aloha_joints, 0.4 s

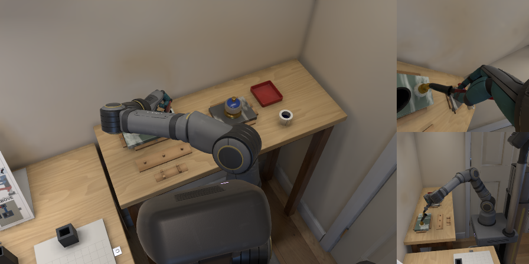R joints 24 26 66 94 -82 101 98, 494 35 127, 5 -45 -89, 56 -73 39, 2, tips 13 28 104, 13 49 106, 6 37 57. Torso joints 349. Base. Camera -182 220 941, 55 -23 -80, -41 -91 -2
[0.422, 0.459, 1.159, 1.633, -1.425, 1.760, 1.704, 0.03, 0.013, 0.028, 0.104, 0.013, 0.049, 0.106, 0.006, 0.037, 0.057, 0.349, 0.000, 0.000, 0.000]

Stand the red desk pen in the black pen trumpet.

[0.409, 0.472, 1.149, 1.622, -1.433, 1.768, 1.694, 0.01, 0.014, 0.033, 0.103, 0.014, 0.045, 0.104, 0.006, 0.037, 0.056, 0.349, 0.000, 0.000, 0.000]
